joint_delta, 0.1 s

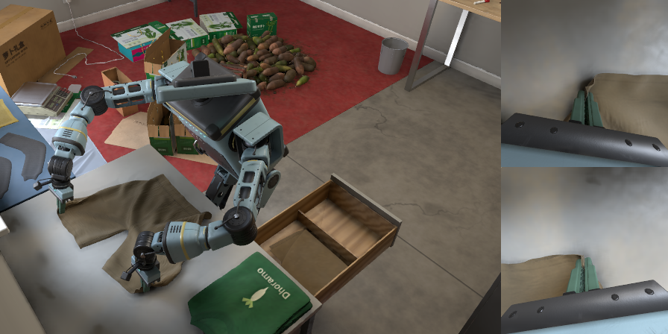R joints 116 32 -113 72 87 -56 39, 659 -245 199, 27 3 -96, 6 -100 -1, 4. L joints 106 44 -95 85 78 -70 42, 594 281 198, 16 -1 -99, -3 -100 1, 4. Torso joints 412. Base. Camera 913 1149 1558, -50 -54 -68, -75 66 2

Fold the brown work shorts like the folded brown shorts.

R500502500502499500500540 L500500500500500500501496 B500500500
